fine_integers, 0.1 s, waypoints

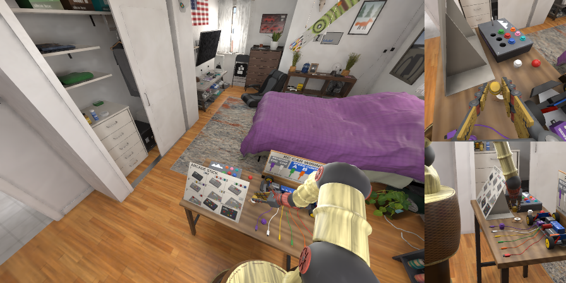R 543 -113 101, 45 51 -73, 74 -67 -1, 32. Base. Camera 61 187 1022, 76 0 -65, 0 -100 0
54269,-11251,10090,-24409,-10849,-9579,3243,0,0,0

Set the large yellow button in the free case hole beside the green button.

57267,-11413,10247,-24290,-11120,-9606,2777,6,16,-3
